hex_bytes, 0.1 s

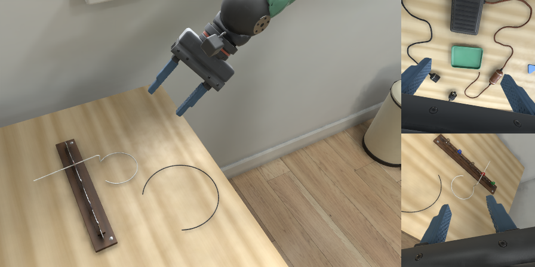R -29 477 517, -62 70 -35, -78 -57 24, 56. L 27 385 -109, 0 100 0, -40 0 92, 110. Camera 1416, 5 74 67, 100 -7 0

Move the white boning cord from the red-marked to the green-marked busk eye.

7EA8148327EB809858892800800800800800800000
